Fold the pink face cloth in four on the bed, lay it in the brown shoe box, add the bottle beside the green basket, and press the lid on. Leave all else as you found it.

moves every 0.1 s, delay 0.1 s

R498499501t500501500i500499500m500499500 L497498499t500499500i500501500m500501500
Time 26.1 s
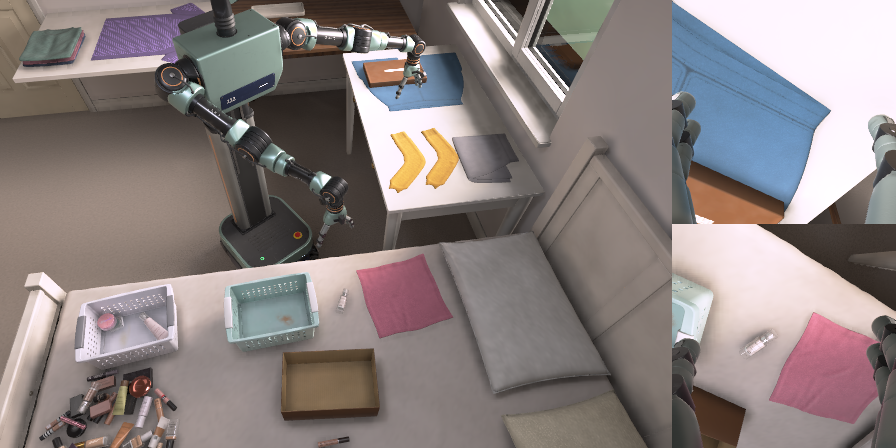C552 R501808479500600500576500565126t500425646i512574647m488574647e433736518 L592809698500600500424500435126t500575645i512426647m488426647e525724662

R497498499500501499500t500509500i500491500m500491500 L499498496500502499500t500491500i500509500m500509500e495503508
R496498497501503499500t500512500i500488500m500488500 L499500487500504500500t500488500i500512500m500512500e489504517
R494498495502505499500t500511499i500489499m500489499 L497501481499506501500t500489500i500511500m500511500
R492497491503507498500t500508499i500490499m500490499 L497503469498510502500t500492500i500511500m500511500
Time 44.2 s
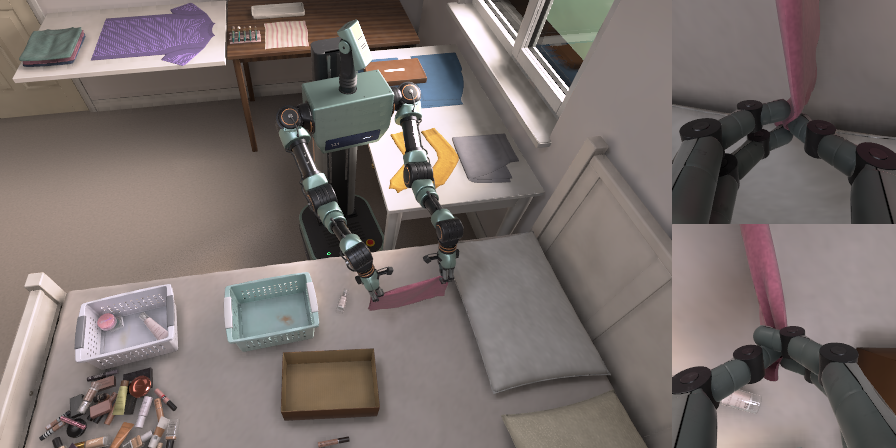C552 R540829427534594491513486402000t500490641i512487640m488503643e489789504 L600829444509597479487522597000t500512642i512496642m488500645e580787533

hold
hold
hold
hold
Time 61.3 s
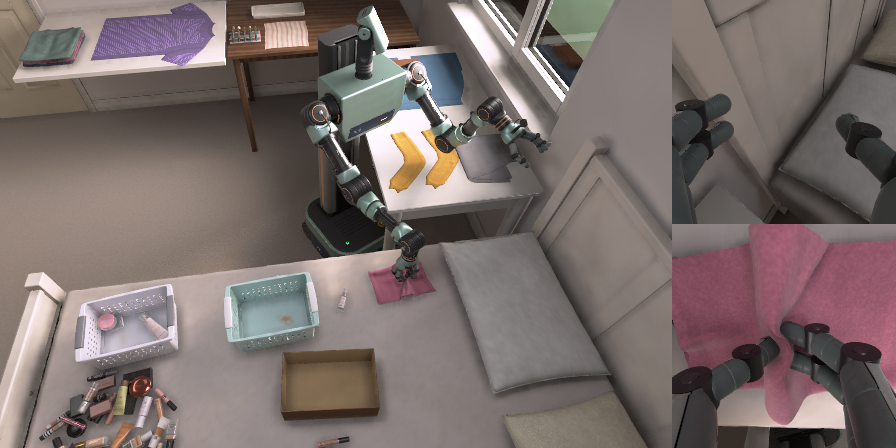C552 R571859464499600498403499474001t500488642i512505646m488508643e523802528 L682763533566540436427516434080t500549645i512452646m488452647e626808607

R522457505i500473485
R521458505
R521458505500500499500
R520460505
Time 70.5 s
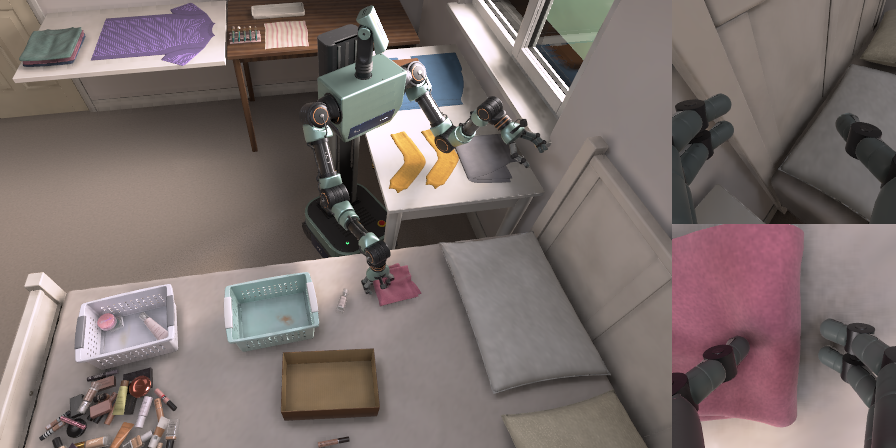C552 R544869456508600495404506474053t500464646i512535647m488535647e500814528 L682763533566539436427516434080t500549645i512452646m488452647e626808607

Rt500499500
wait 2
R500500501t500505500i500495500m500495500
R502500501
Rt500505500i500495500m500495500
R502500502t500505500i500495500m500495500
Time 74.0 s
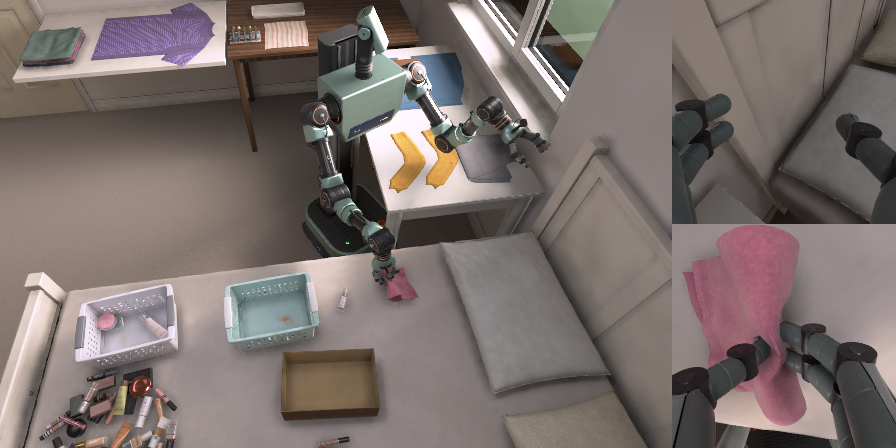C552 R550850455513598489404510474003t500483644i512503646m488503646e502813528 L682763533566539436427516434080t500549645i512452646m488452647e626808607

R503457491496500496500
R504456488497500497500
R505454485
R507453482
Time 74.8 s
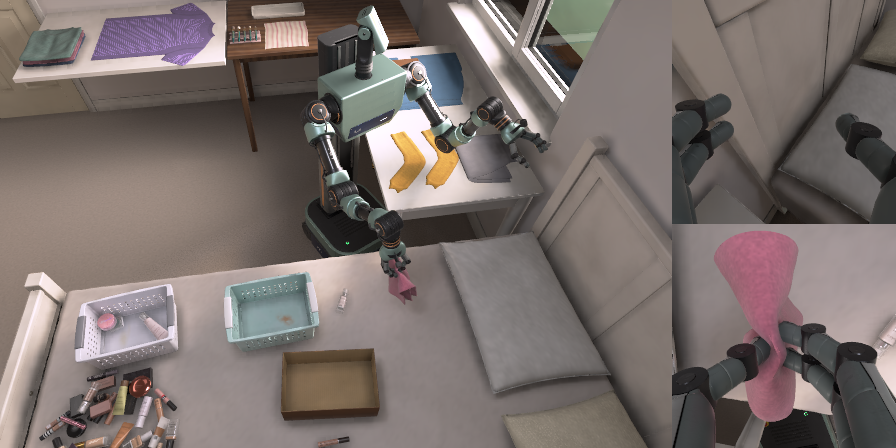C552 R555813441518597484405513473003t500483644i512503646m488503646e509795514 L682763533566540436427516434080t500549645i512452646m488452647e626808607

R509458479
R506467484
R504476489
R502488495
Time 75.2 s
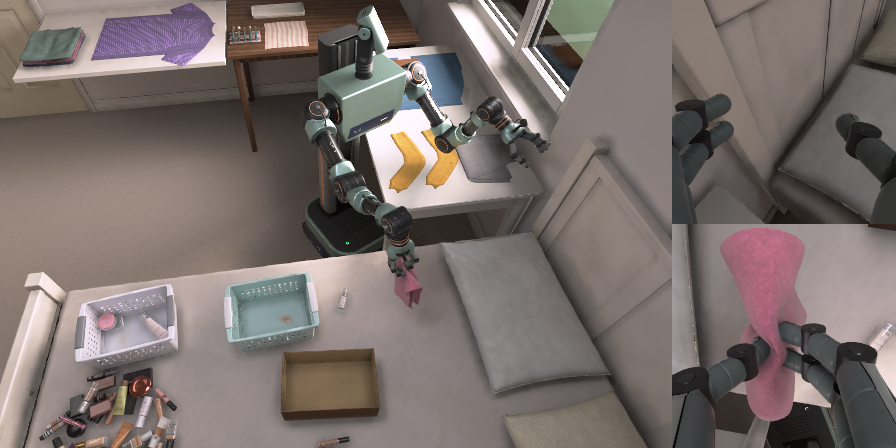C552 R558798433517597485404513473003t500483644i512503646m488503646e514775507 L682763533566540436427516434080t500549645i512452646m488452647e626808607

R500495499
hold
hold
hold
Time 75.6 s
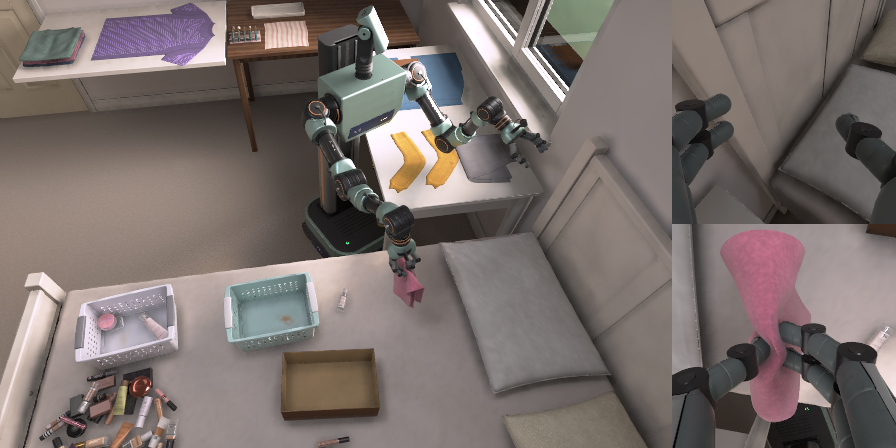C552 R559796432518597485405513473003t500483644i512503646m488503646e515771506 L682763533566540436427516434080t500549645i512452646m488452647e626808607

hold
hold
hold
hold
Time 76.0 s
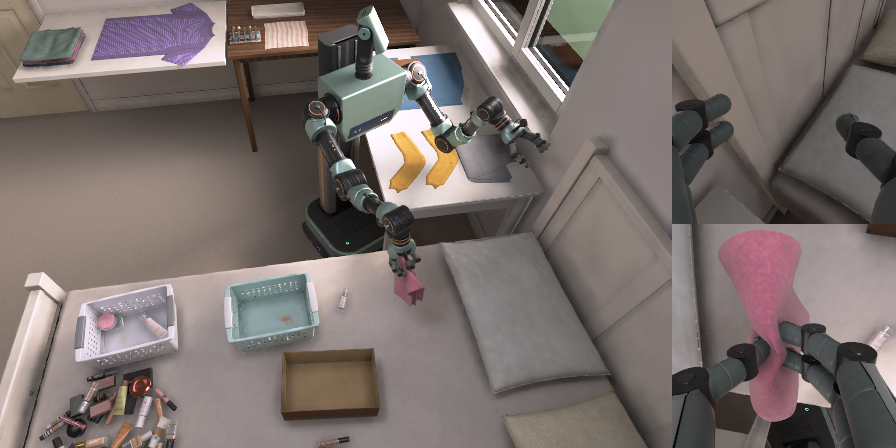C552 R559796432518597485405513473003t500483644i512503646m488503646e515771506 L682763533566540436427516434080t500549645i512452646m488452647e626808607

hold
hold
hold
hold
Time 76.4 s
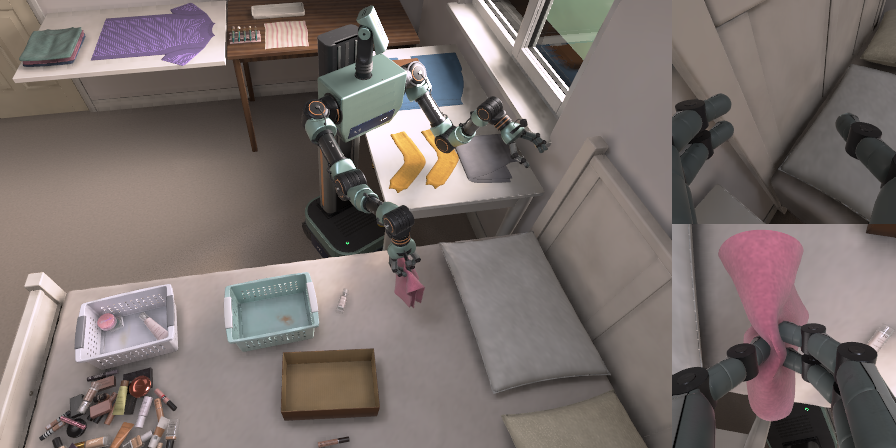C552 R559796432518597485405513473003t500483644i512503646m488503646e515771506 L682763533566540436427516434080t500549645i512452646m488452647e626808607

hold
hold
hold
hold
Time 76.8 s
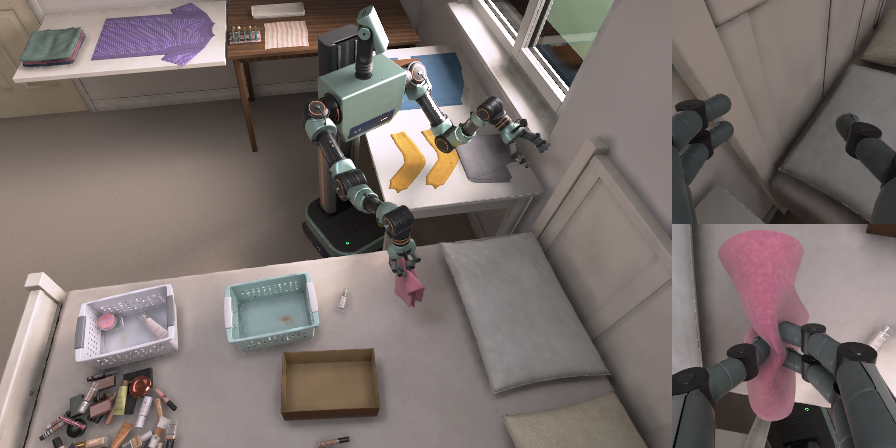C552 R559796432518597485405513473003t500483644i512503646m488503646e515771506 L682763533566540436427516434080t500549645i512452646m488452647e626808607

hold
hold
hold
hold
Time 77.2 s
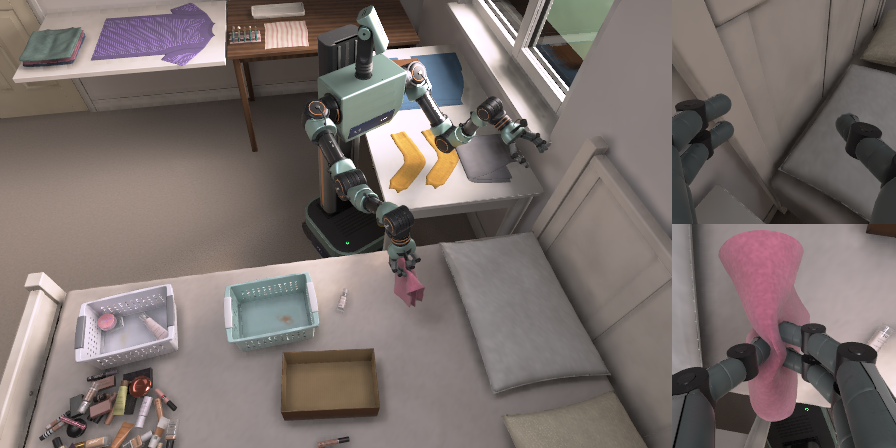C552 R559796432518597485405513473003t500483644i512503646m488503646e515771506 L682763533566540436427516434080t500549645i512452646m488452647e626808607

hold
hold
hold
hold
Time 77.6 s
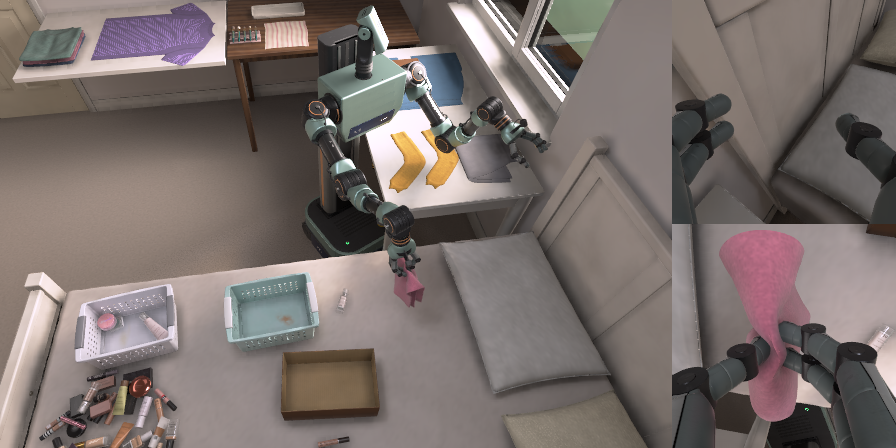C552 R559796432518597485405513473003t500483644i512503646m488503646e515771506 L682763533566540436427516434080t500549645i512452646m488452647e626808607

hold
hold
R490498497500502499500
R478497493501505499500
R464497488502508499500
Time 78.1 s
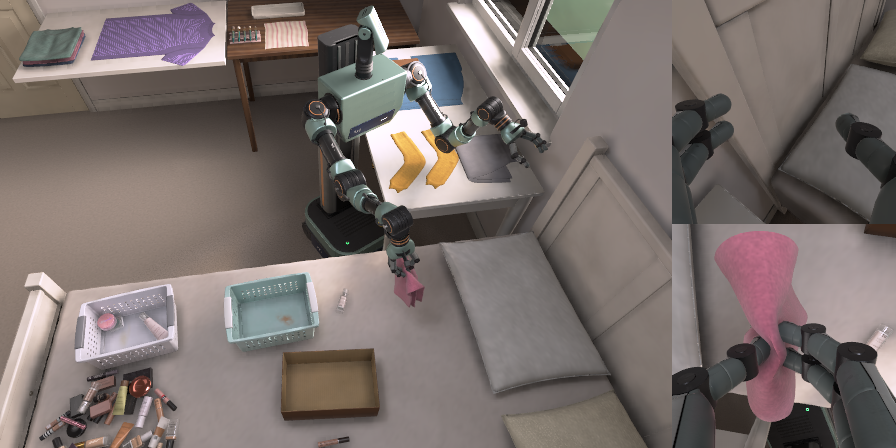C552 R557796431518597485404514475003t500483644i512503646m488503646e514771506 L682763533566540436427516434080t500549645i512452646m488452647e626808607

R456497485503510499500
R450497485503511498500
R448497485502512498500
R447498487502512499500
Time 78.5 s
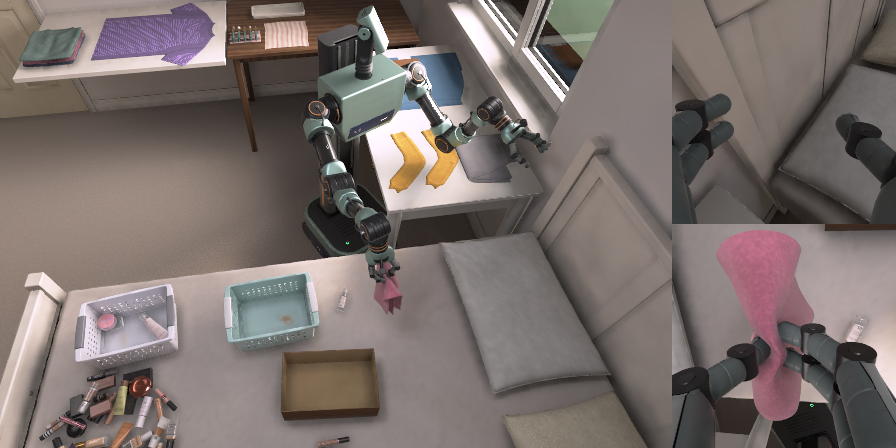C552 R539795425518597486402516489002t500483644i512502646m488503646e505771502 L682763533566540436427516434080t500549645i512452646m488452647e626808607

R446499488502513499500
R445499491502513500500
R445499492502512500500
R445498494502512500500
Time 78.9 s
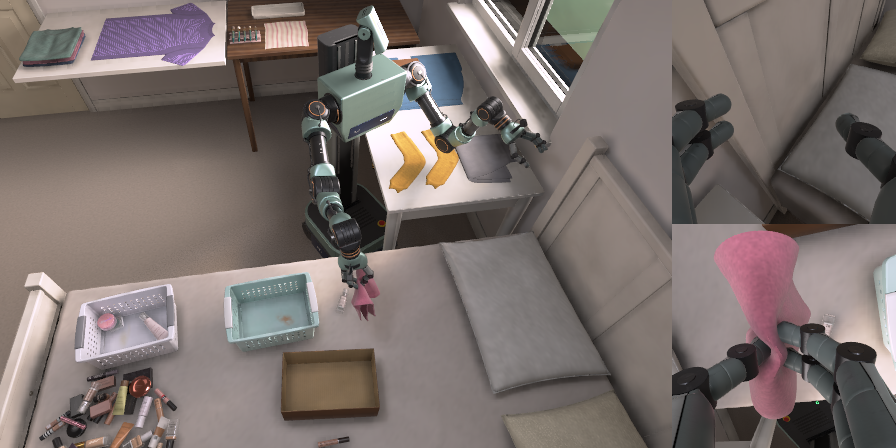C552 R517795420516598486402517507002t500483644i512502646m488503646e492771499 L682763533566540436427516434080t500549645i512452646m488452647e626808607

R446499495501512500500
R444498497501512500500
R445498499501512500500
R445498501501512501500
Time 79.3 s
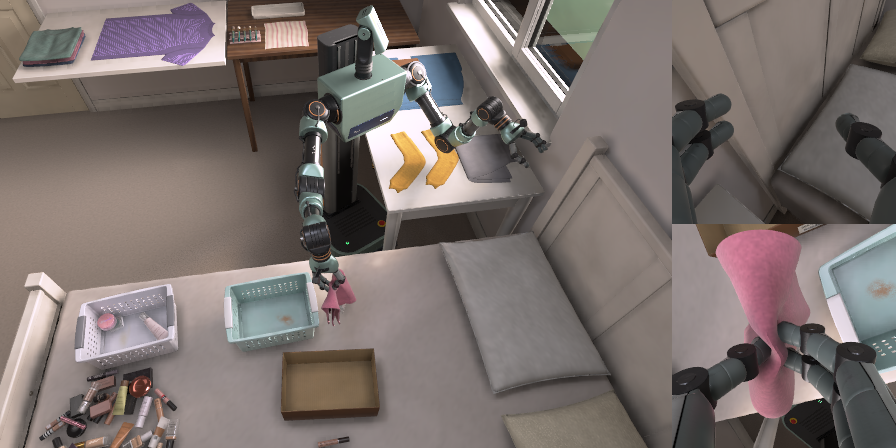C552 R494795417514598485404517523002t500484644i512502646m488503646e480770498 L682763533566540436427516434080t500549645i512452646m488452647e626808607

R446499502501512501500
R445499504501512501500
R446499505501512501500
R445498507500512502500
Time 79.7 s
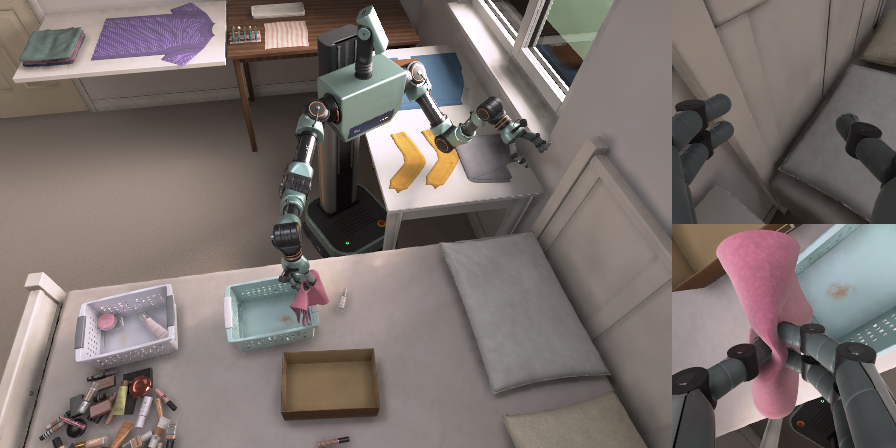C552 R472795418510598485409515539002t500484644i512502646m488503646e467769499 L682763533566540436427516434080t500549645i512452646m488452647e626808607

R446498509500512502500
R447499511500512502500t500531482
R447499512500512503500
R447498513500512503500
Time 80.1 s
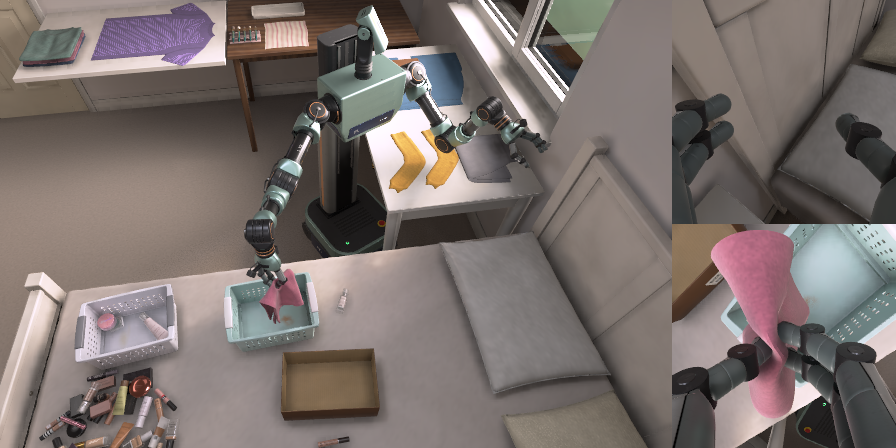C552 R449795421505599484417513554002t500484644i512502646m488503646e455768503 L682763533566539436427516434080t500549645i512452646m488452647e626808607

R448498514500512503500
R452498514500511503500
R457498514500509503500
R467498512500507503500
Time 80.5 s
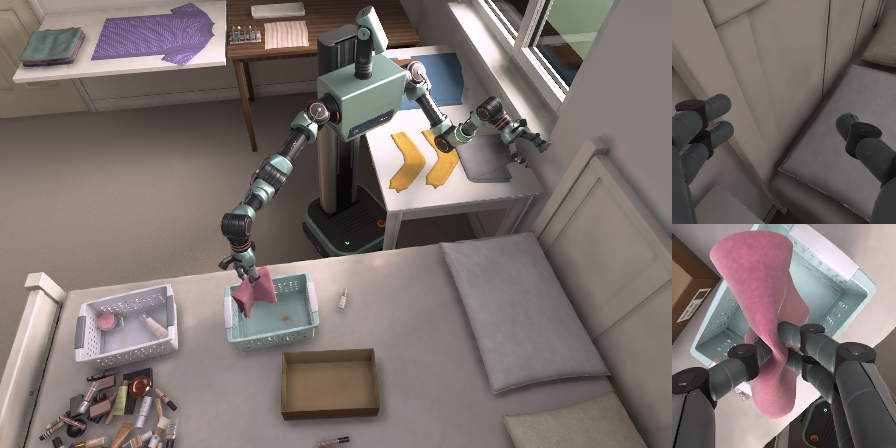C552 R428795425498599484426510566001t500484644i512502646m488503646e444767507 L682763533566539436427516434080t500549645i512452646m488452647e626808607

R478498509499505502500
R489498505499503501500
hold
hold
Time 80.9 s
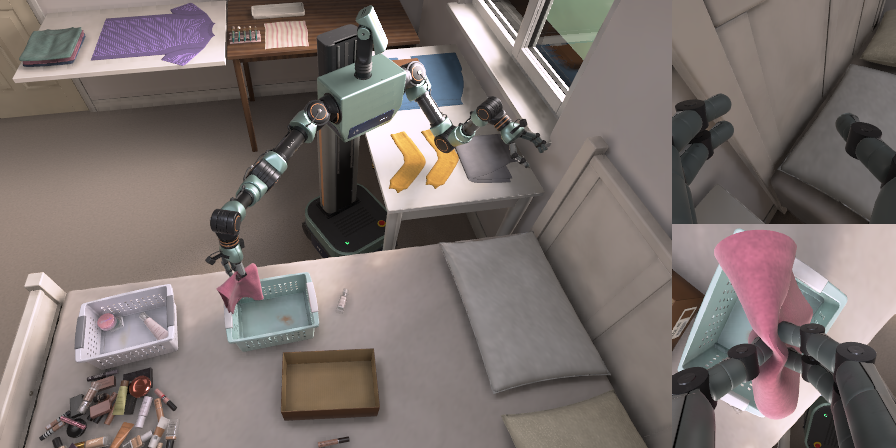C552 R420795428495598483430508570001t500484644i512502646m488503646e438766511 L682763533566539436427516434080t500549645i512452646m488452647e626808607

hold
hold
hold
R501498503
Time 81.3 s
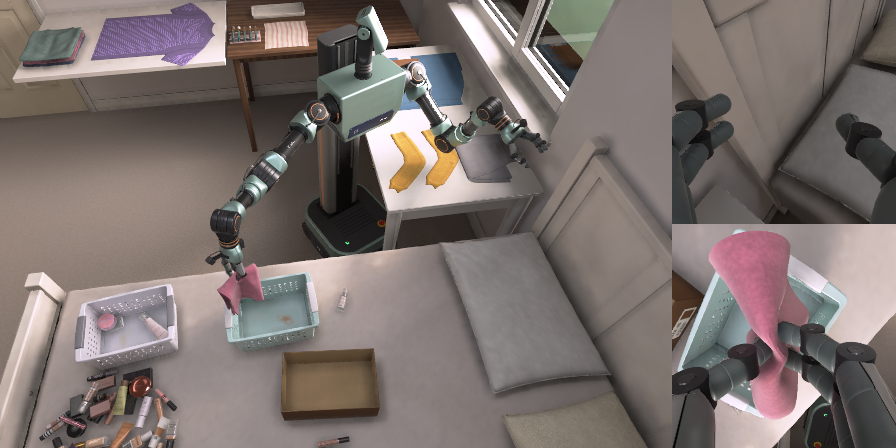C552 R420795428495598483430508570001t500484644i512502646m488503646e438766511 L682763533566540436427516434080t500549645i512452646m488452647e626808607

hold
hold
R501499502
hold
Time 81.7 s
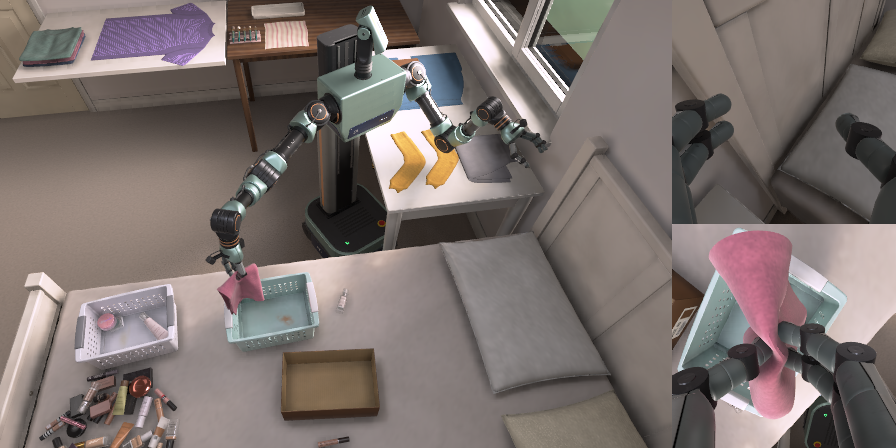C552 R420795428495598483429508570001t500484644i512502646m488503646e438766511 L682763533566539436427516434080t500549645i512452646m488452647e626808607

hold
hold
hold
B499497503
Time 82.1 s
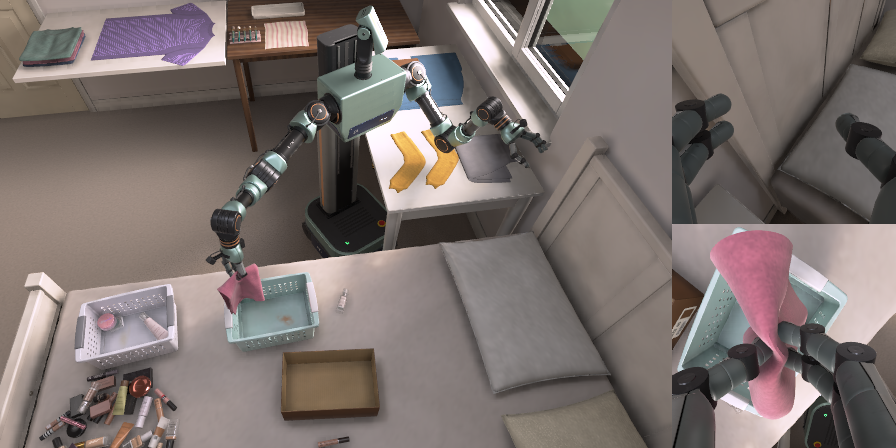C552 R420795428495598483429508570001t500484644i512502646m488503646e438766511 L682763533566540436427516434080t500549645i512452646m488452647e626808607

B496491511
B492482522
B488472533
B485463543
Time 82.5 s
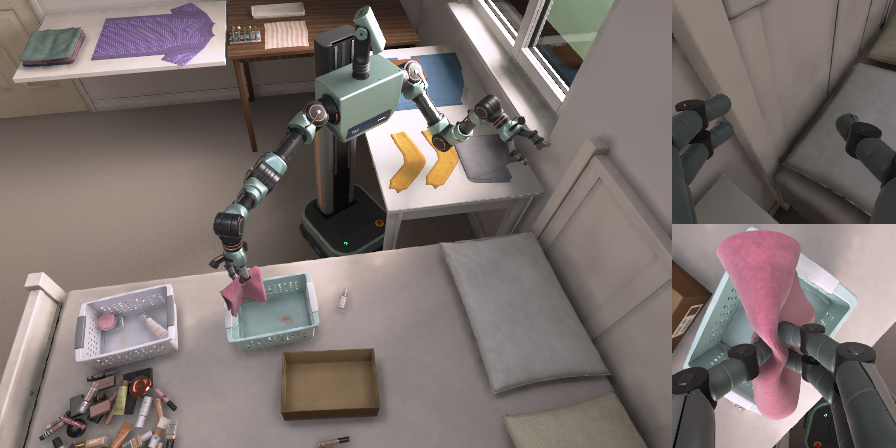C552 R424795423496598483427508567001t500484644i512502646m488503646e438766508 L681763539569540439429516431080t500549645i512452646m488452647e623808610

B482456551
B480448560
B478443566
B477439572
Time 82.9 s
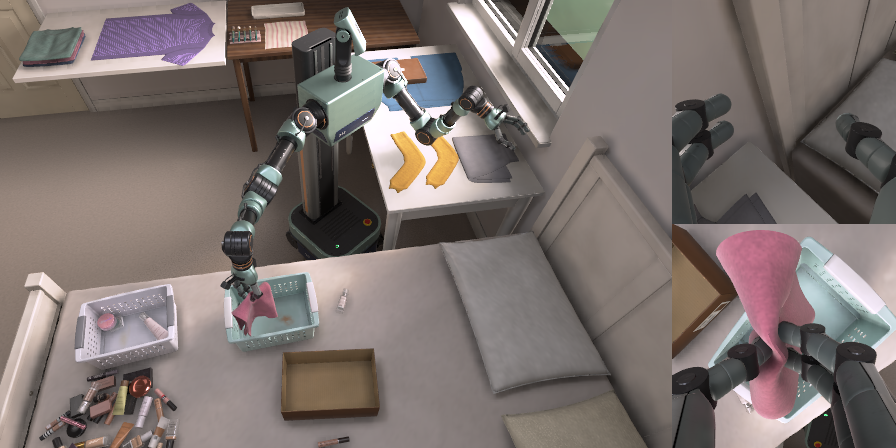C552 R435795406498598483417508556001t500484644i512502646m488503646e437766493 L672763559577539450441516421080t500549645i512452646m488452647e606808620

B476434578
B476433578
B475431580
B475432580
